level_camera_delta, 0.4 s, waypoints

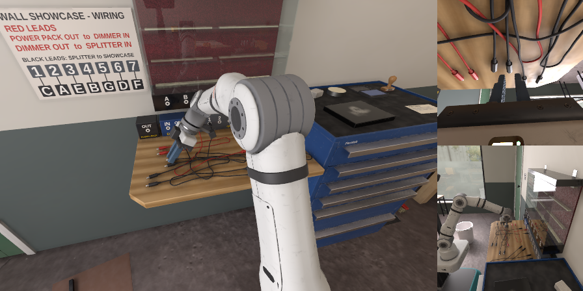R -168 439 528, -54 82 -21, 35 0 -93, 17. Base. Camera 480, 0 59 81, 100 0 0

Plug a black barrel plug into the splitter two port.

R501526501500502500500 B500500500
